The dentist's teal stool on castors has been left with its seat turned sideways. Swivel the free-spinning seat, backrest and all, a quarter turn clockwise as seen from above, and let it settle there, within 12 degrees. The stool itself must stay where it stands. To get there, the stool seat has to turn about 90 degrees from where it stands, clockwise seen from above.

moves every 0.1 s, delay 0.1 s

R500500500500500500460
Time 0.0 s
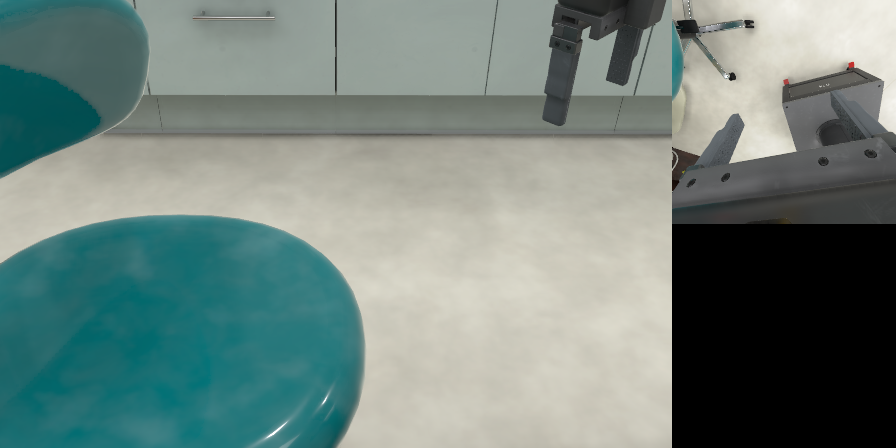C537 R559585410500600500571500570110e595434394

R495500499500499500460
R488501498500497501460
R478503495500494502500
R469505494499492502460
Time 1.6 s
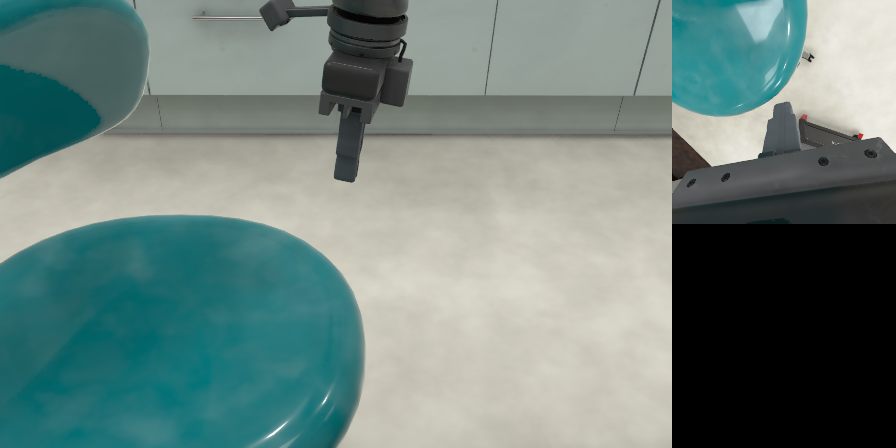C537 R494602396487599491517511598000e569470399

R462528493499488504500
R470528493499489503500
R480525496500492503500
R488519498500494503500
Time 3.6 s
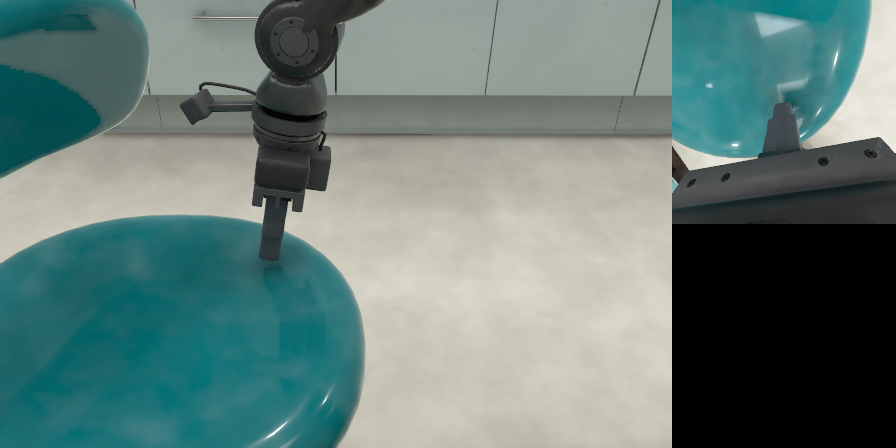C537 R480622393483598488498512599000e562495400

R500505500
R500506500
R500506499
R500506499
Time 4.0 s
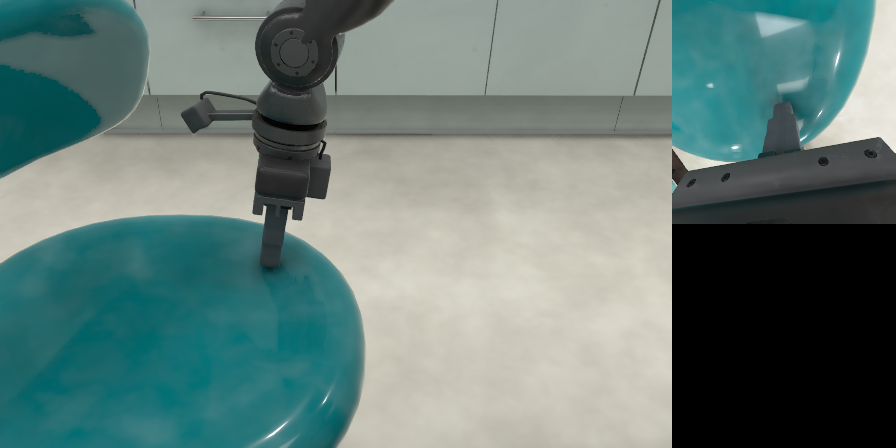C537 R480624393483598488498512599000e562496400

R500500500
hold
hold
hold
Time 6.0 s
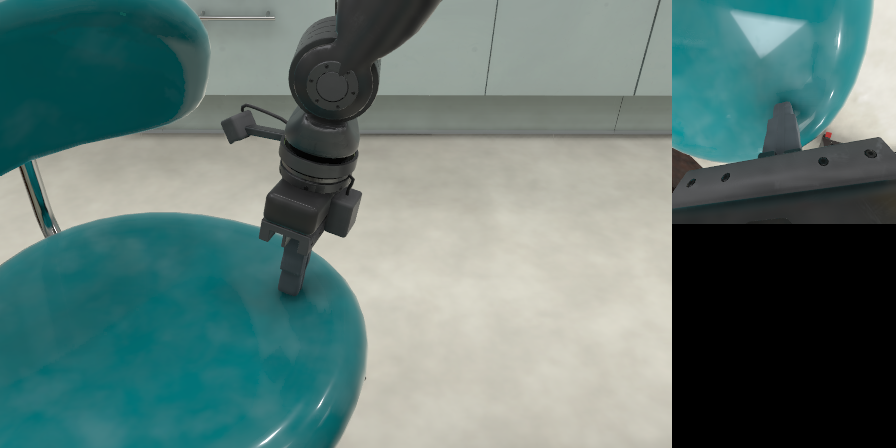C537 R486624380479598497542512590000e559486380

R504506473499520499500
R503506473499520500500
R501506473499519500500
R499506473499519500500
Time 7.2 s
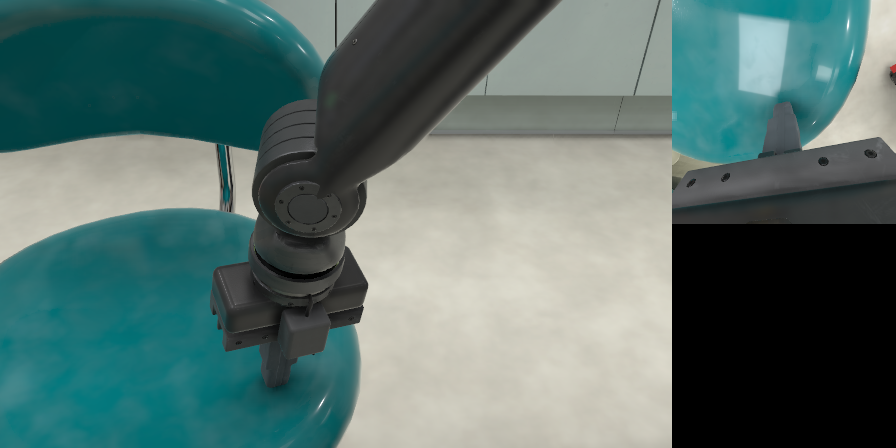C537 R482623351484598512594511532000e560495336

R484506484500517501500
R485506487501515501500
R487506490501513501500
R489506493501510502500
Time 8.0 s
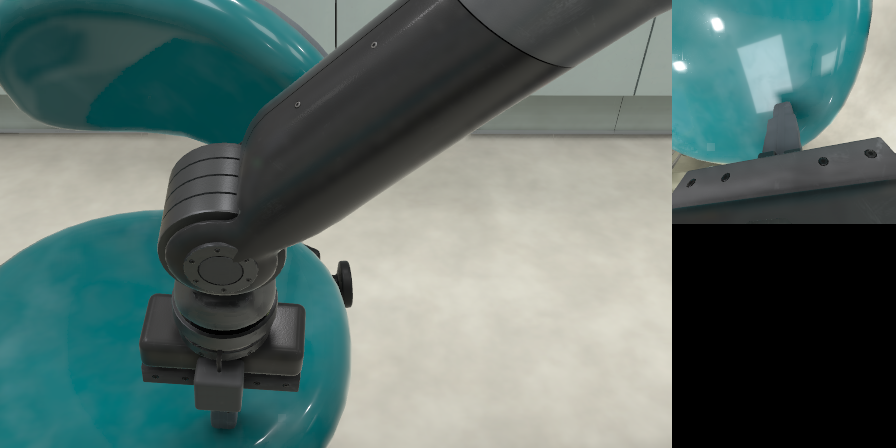C537 R474623342489598516599511501000e561506330

hold
hold
R500496502501500501540
R502486503501500501540
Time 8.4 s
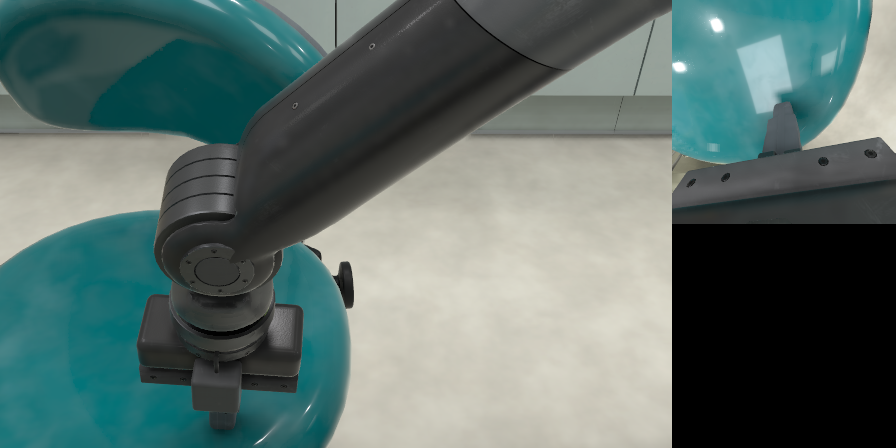C537 R474623342489598516599511501000e561506330

R506470502500500501540
R512460501500500500540
R519457501500500500540
R526461503501500500540
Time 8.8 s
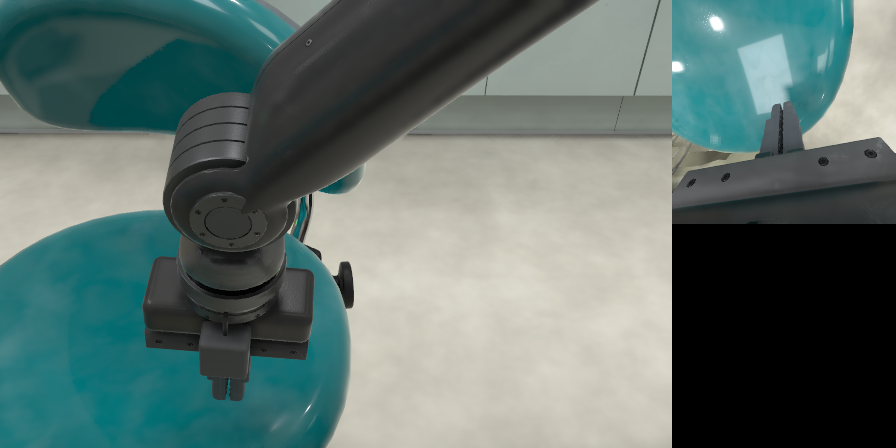C537 R478609343488598516599512501016e564490327

R532466504500500499540
R536471503500500499540
R536476504500501499540
R534481503500500500540
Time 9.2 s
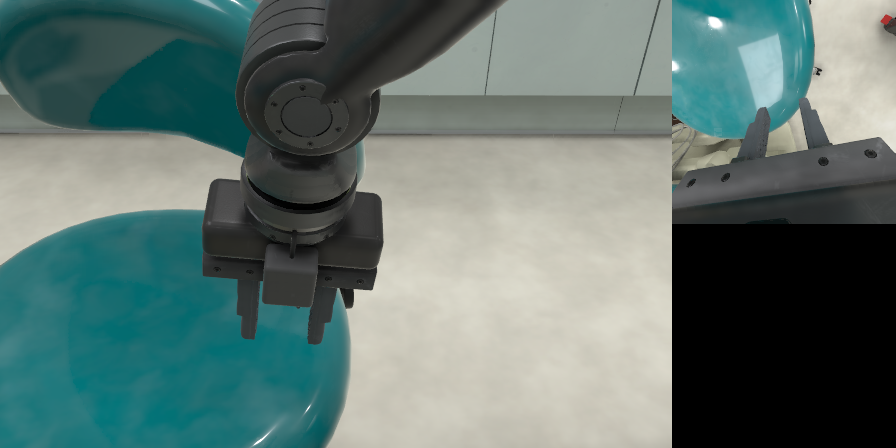C537 R491598345488598516599512500047e572470325

R527487504500500500540
R520491503501500499540
R511495501501500499540
hold
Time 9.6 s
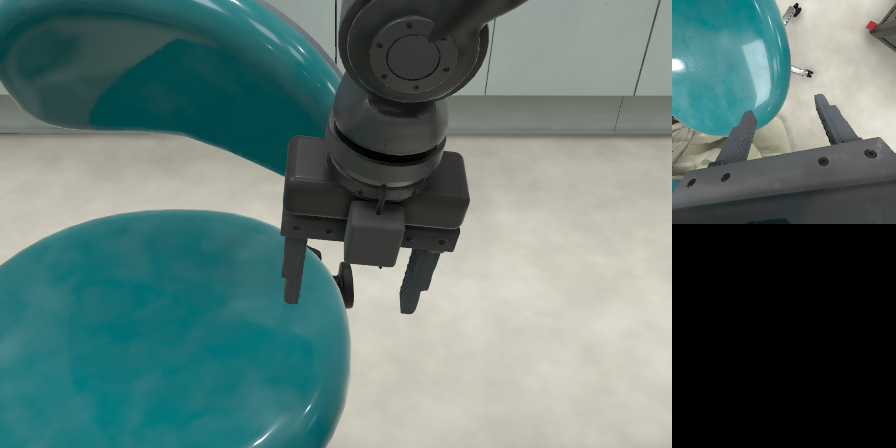C537 R501593346488598517599512501088e576463324

hold
hold
hold
hold
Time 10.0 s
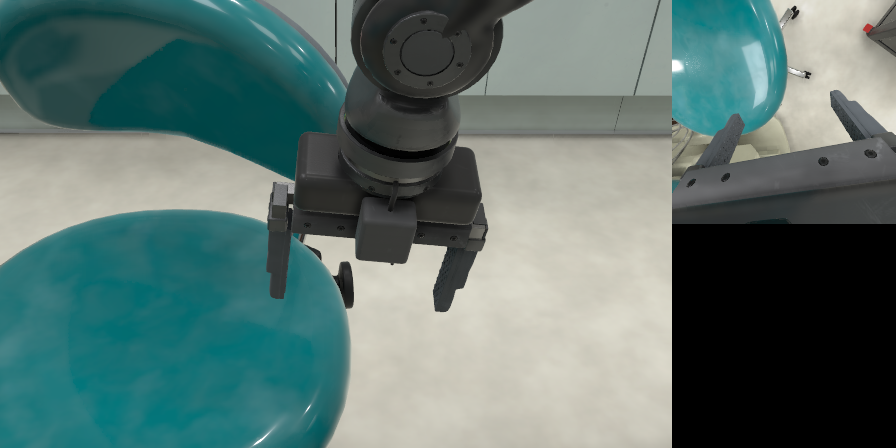C537 R501593346488598517599512501110e576463324

hold
hold
hold
hold
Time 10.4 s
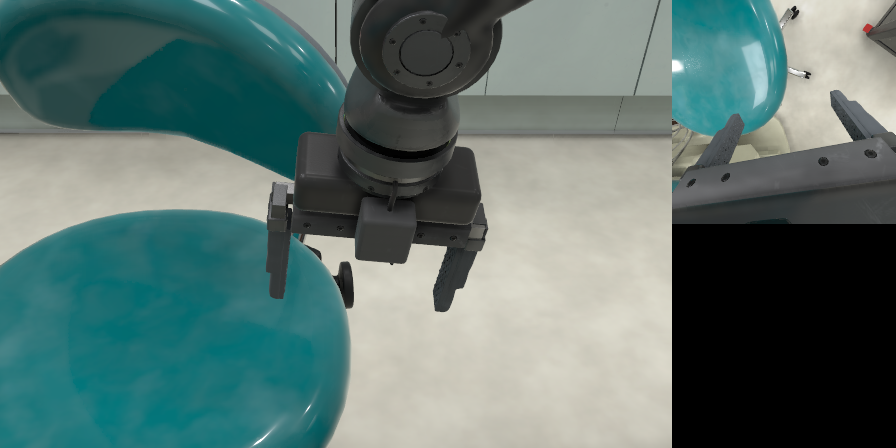C537 R501593346488598517599512501110e576463324

hold
hold
hold
hold
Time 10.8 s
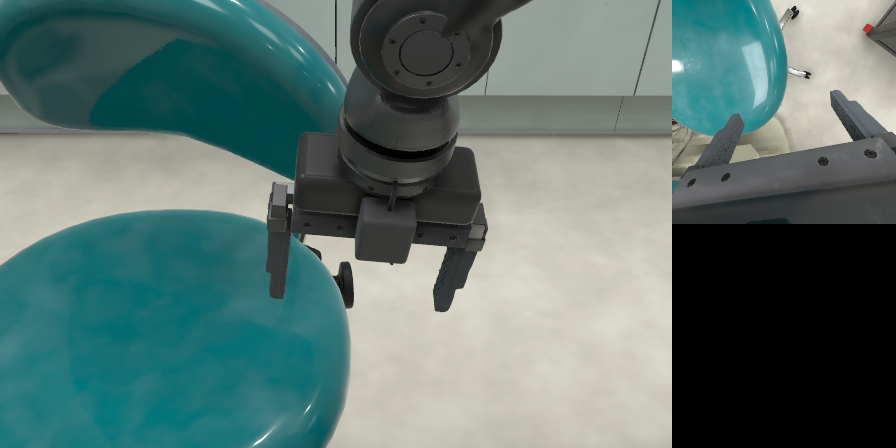C537 R501593346488598517599512501110e576463324

done
